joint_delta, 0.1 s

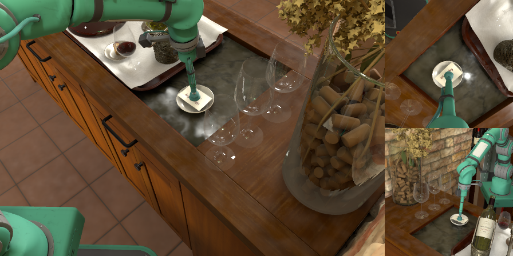R joints 43 15 21 82 -18 66 15, 494 -398 -1, 7 -6 -100, 97 24 6, 0. Torso joints 501. Camera -121 -445 680, 59 6 -80, 3 -100 -5

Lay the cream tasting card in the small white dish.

R500499501501500499501500
